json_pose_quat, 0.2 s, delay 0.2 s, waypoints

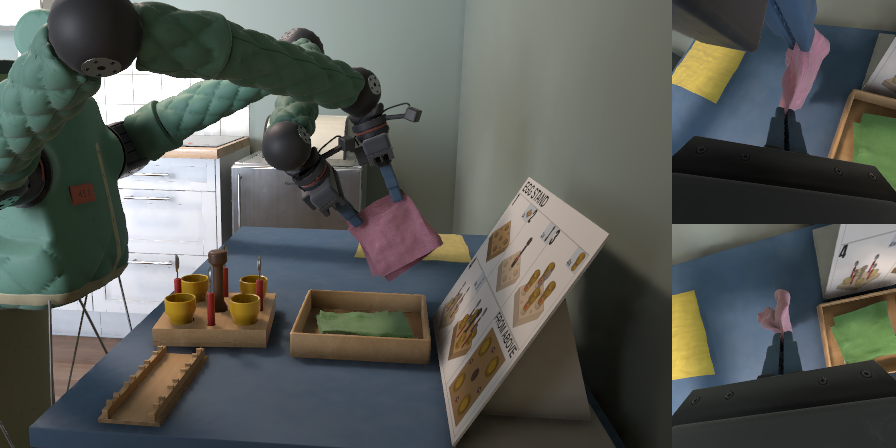R 847 -65 207, 38 5 -93, 14 -99 0, 3. L 771 -81 159, 52 49 -70, 33 -87 -37, 3. Base. Camera 994 -1276 419, -21 95 -22, 98 22 2
{"right": {"position": [0.847, -0.065, 0.207], "rotation": [0.013, -0.979, -0.070, -0.193], "gripper": 0.003}, "left": {"position": [0.771, -0.081, 0.159], "rotation": [0.235, -0.916, -0.104, -0.309], "gripper": 0.003}, "base": [0.000, 0.000, 0.000]}

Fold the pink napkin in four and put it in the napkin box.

{"right": {"position": [0.849, -0.067, 0.199], "rotation": [0.011, -0.990, -0.077, -0.115], "gripper": 0.000}, "left": {"position": [0.767, -0.083, 0.163], "rotation": [0.160, -0.952, -0.091, -0.243], "gripper": 0.005}, "base": [0.000, -0.001, 0.000]}
